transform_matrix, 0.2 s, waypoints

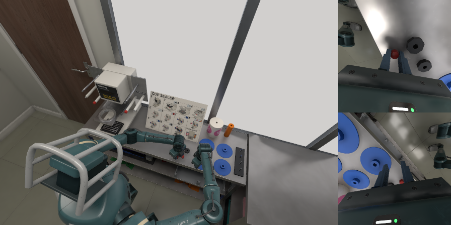R 551 -156 65, 0 0 -100, -100 2 0, 32. L 518 -4 -5, 0 0 -100, 100 -3 0, 20. Base. Camera 106 -324 1077, 45 46 -76, 73 -68 3
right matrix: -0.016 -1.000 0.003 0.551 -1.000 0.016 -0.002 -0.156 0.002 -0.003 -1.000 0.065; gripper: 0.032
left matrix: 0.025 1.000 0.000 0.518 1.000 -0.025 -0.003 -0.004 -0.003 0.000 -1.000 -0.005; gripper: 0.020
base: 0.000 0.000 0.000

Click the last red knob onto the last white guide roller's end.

left gripper: 0.000
